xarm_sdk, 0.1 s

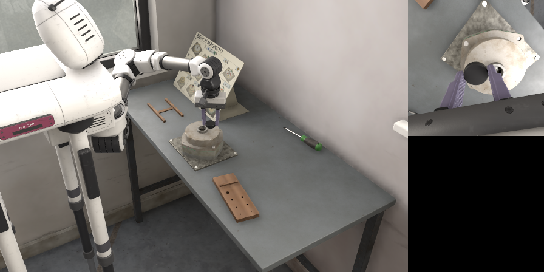R 629 -27 151, 1 0 -100, -79 61 -1, 37. Base. Camera -118 -1211 1065, 42 70 -57, 85 -52 0
arm.set_servo_cartesian([628.5, -27.4, 151.1, -179.7, 0.1, -127.8])
arm.set_gripper_position(286)
base.move(0.0, 0.0, 0.0)

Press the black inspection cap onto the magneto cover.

arm.set_servo_cartesian([621.7, 6.5, 142.5, -180.0, 0.1, -128.0])
arm.set_gripper_position(2)
